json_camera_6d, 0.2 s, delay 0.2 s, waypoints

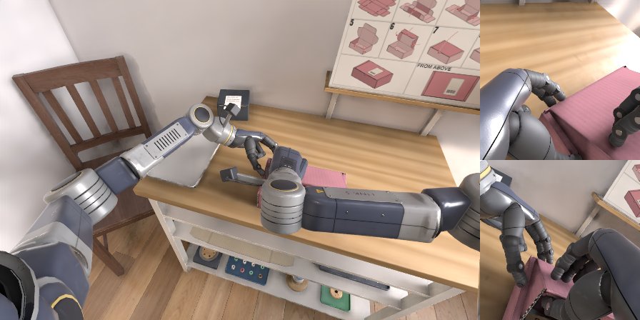R 91 31 593, 1 32 95, 34 -89 30, 21, tips 17 26 124, 21 58 122, 4 65 123, -13 70 121, -27 70 110. L 86 11 665, 56 83 4, -63 46 -63, 68, tips 13 -5 124, 24 -88 125, 7 -87 125, -10 -41 66, -22 -39 59. Base. Head 12 46. Camera 1337, 0 -69 -72
{"right": {"position": [0.091, 0.031, 0.593], "rotation": [-0.941, -0.318, 0.116, 0.339, -0.892, 0.300], "gripper": 0.021, "thumb": [0.017, 0.026, 0.124], "index": [0.021, 0.058, 0.122], "middle": [0.004, 0.065, 0.123], "ring": [-0.013, 0.070, 0.121], "little": [-0.027, 0.070, 0.110]}, "left": {"position": [0.086, 0.011, 0.665], "rotation": [0.536, -0.325, -0.779, -0.631, 0.459, -0.625], "gripper": 0.068, "thumb": [0.013, -0.005, 0.124], "index": [0.024, -0.088, 0.125], "middle": [0.007, -0.087, 0.125], "ring": [-0.010, -0.041, 0.066], "little": [-0.022, -0.039, 0.059]}, "base": [0.000, 0.000, 0.000], "head": [0.208, 0.803]}

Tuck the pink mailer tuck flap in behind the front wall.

{"right": {"position": [0.090, 0.043, 0.595], "rotation": [-0.940, -0.322, 0.116, 0.338, -0.926, 0.170], "gripper": 0.003, "thumb": [0.016, 0.032, 0.122], "index": [0.021, 0.051, 0.123], "middle": [0.004, 0.055, 0.124], "ring": [-0.013, 0.069, 0.121], "little": [-0.027, 0.068, 0.109]}, "left": {"position": [0.087, 0.012, 0.664], "rotation": [0.530, -0.325, -0.783, -0.631, 0.466, -0.620], "gripper": 0.067, "thumb": [0.014, -0.006, 0.124], "index": [0.023, -0.086, 0.125], "middle": [0.006, -0.088, 0.125], "ring": [-0.010, -0.041, 0.067], "little": [-0.021, -0.039, 0.059]}, "base": [0.000, 0.000, 0.000], "head": [0.207, 0.803]}
